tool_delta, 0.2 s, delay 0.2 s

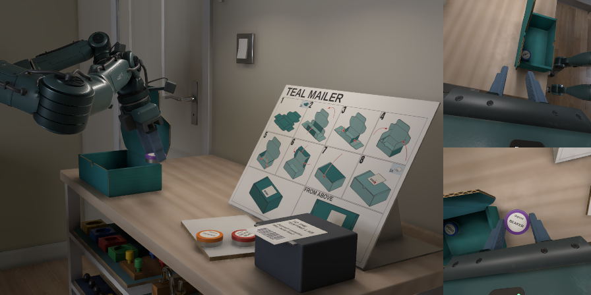R -148 246 1227, 30 94 19, 53 1 -85, 46. L -291 166 1551, 33 77 -54, -85 0 -53, 36. Base. Camera 1204, 0 18 98, 100 -1 0

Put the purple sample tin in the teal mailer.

R499404501501499500497 L500500500 B500500500
